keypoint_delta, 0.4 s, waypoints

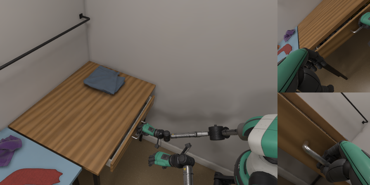R 105 1215 886, -58 76 31, -70 -65 30, 0, tips 15 48 120, 24 46 122, 4 50 122, -12 47 120, -27 52 108. L 202 1023 542, -8 100 5, 86 9 -51, 50, tips 15 -14 125, 21 -79 125, 4 -79 126, -13 -79 122, -27 -82 109. Base. Camera 1952, 6 67 74, 100 -9 0

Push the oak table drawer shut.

R485492507501501501501501501t504523486i496491495m500498499r500501500l500500500 L500500500504501497496500502t500500500i500500500m500500500r500500500l500500500
